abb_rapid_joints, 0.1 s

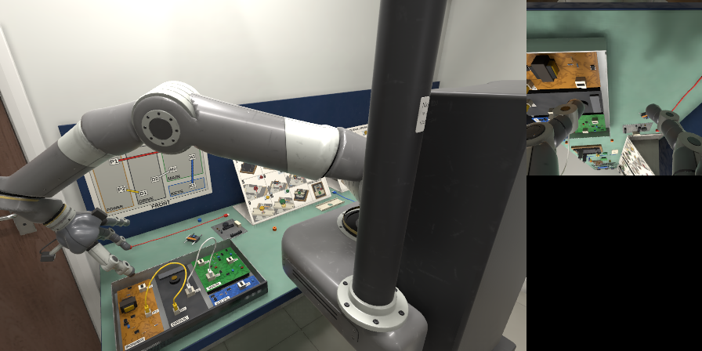R joints -62 65 -11 54 -43 103 28, 479 472 930, 8 -51 -85, 100 0 9, 85, tips 0 -53 181, 30 124 157, 0 55 183, -30 124 157. Torso joints 801. Base. Camera -227 402 1380, 82 -44 -37, -49 -87 -5
MoveAbsJ [-62.3,65.0,-11.3,53.8,-42.8,102.8,27.6], vmax, fine, tool0;
g_MoveTo 84.7;
Set_thumb [0.0,-53.4,181.3];
Set_index [30.3,124.4,156.9];
Set_middle [0.0,54.6,183.2];
Set_ring [-30.3,124.3,157.1];
Set_torso [801.5];
Set_base [0.0,0.0,0.0];

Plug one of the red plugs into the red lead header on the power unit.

g_MoveTo 152.3;
Set_thumb [0.0,-89.5,177.3];
Set_index [30.3,124.2,157.0];
Set_middle [0.0,88.6,178.2];
Set_ring [-30.3,124.1,157.2];
Set_base [0.2,0.0,0.0];
